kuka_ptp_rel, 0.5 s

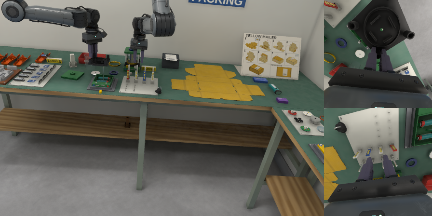R joints -36 12 -11 119 -17 -81 33, 201 -194 952, 0 0 -100, 0 100 0, 30. L joints -3 27 -80 118 50 -92 76, 139 54 986, 0 0 -100, -71 71 0, 14. Torso joints 691. Base. Camera -1240 -282 1501, 86 -5 -51, 0 -100 9

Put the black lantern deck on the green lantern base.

L: PTP_REL {A1 -5.32, A2 -7.84, A3 17.07, A4 -4.07, A5 -2.31, A6 -1.64, A7 -15.56}
L: GRIP(0.0)
